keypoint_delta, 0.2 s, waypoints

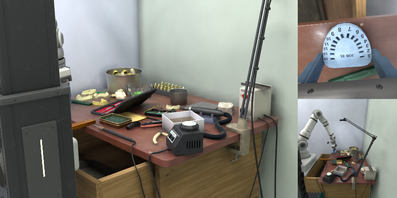R -329 435 1574, 8 100 6, -65 0 76, 81. Base. Camera 469, -1 27 96, 100 2 0

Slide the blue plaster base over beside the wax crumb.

R528491467493499509508499492 B500500500
